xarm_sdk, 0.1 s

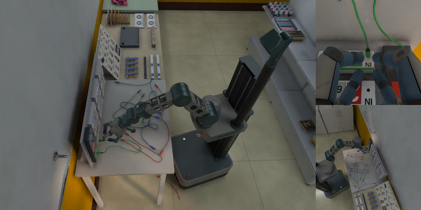R 748 -2 929, 59 -17 -79, 73 53 43, 29, tips 0 -24 157, 24 0 157, 0 23 157, -23 0 157. Base. Camera 750 764 2189, -23 -57 -79, -94 33 4
arm.set_servo_cartesian([748.4, -2.3, 929.3, 151.4, 25.5, 112.4])
arm.set_gripper_position(152)
arm.move_thumb(0.0, -24.2, 156.9)
arm.move_index(23.6, 0.0, 156.9)
arm.move_middle(0.0, 23.4, 157.0)
arm.move_ring(-23.4, 0.0, 156.8)
base.move(0.0, 0.0, 0.0)

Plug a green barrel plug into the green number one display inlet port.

arm.set_servo_cartesian([750.0, -2.8, 927.8, 150.9, 25.8, 112.2])
arm.set_gripper_position(158)
arm.move_thumb(0.0, -24.6, 156.8)
arm.move_index(24.4, 0.0, 157.2)
arm.move_middle(0.0, 24.3, 157.4)
arm.move_ring(-24.3, 0.0, 156.9)
